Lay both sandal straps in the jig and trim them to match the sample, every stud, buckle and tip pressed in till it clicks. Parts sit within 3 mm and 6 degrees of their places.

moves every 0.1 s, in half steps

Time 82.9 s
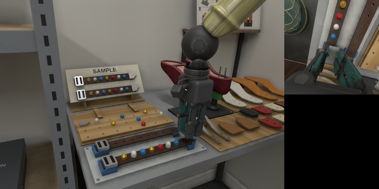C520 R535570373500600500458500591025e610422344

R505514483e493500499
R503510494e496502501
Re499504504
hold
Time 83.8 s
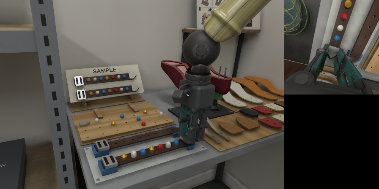C520 R535572371500600500458500591025e608422345

R500510500500498500500
R500514500
R500522500
R500532500
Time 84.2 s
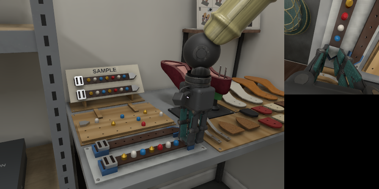C520 R535574371499600500457500590025e608423345

R500534500
R500530500
R500518500e490508502
R500506500
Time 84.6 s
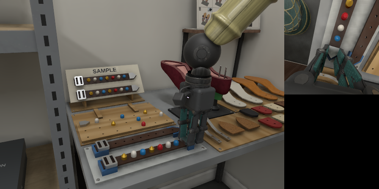C520 R535574371499600500457500590025e608424346

R500504500
hold
hold
R500504500501500499510
R500504500501500499506
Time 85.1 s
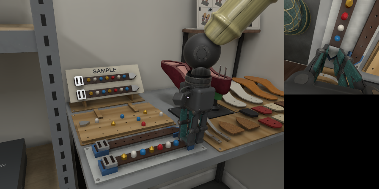C520 R535574372499600500457500590026e608423345

hold
hold
hold
hold
R497492503
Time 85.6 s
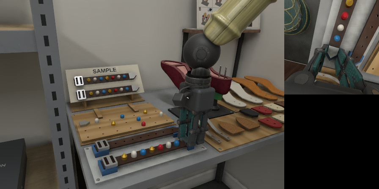C520 R535574371500600500457500590031e608423345

R496476504
R488468521
R474474547e507516515
R460486570e496534530
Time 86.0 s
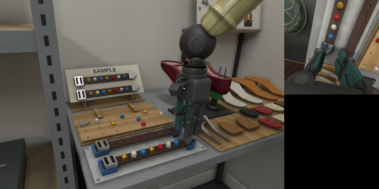C520 R532568377500600500457499591031e610424346

R453498580e482542533
R451500583e474546533
R449500584e469548532
R451500586e467546529
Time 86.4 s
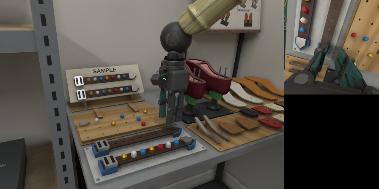C520 R522568395500600500458500591031e605433353

R451500586e464550529
R449500584e462552528
R451504583e459556525
R457514570501502501500e459554522
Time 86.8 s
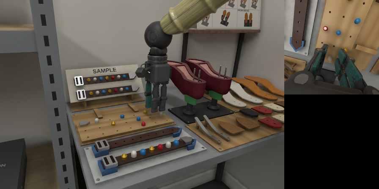C520 R511568413500600499458500591031e597445359

R471530547e466546518
R486534526e479534513
R495528509503500500500e487520507
R499518501
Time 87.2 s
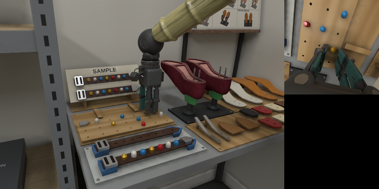C520 R507574420500600500458500591031e591453362

R499508499
R501504499500500500500
hold
R500500500
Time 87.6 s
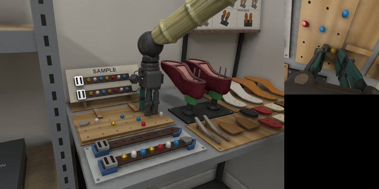C520 R507575420500600500458500591031e591454362

hold
hold
R500500500500500500469
hold
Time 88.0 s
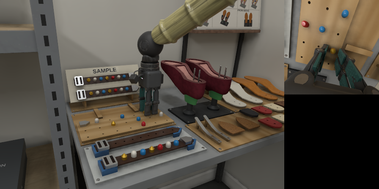C520 R507575420500600500458500591031e591454362

hold
hold
hold
hold
R500490497
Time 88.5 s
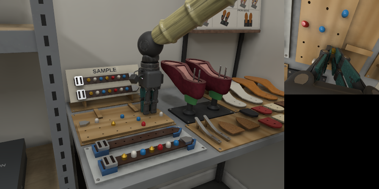C520 R507575420500600500458500591012e591454362

R498474493
R490468473
R478478445
R469490423e484466476
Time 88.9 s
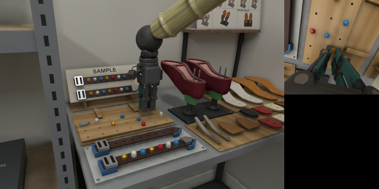C520 R505570414500600500458500591012e590448359

R463496412e480468475
R463498406e473468471
R463500406e468468469
R463500406e467470468
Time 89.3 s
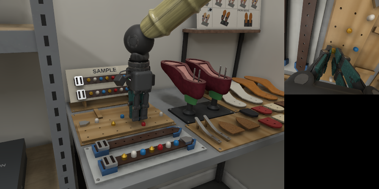C520 R497570394500600500458500591012e584441353

R461498407e465472467
R464500410e464476468
R467500421e467480471
R473502435e473486476
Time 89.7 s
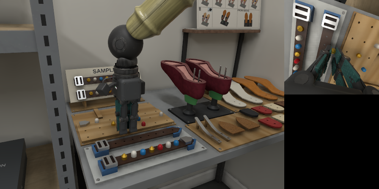C520 R489570375500600500458500591012e577435345

R481504451e480492483
R488504469e487496490
R496506487e493500496
R499506499e497504500
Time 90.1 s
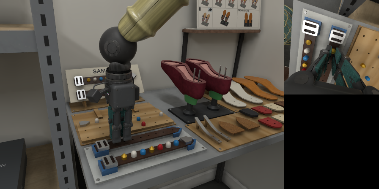C520 R486571368500600500458500591012e573434342

R500504500e500504503
Re501500501
hold
hold
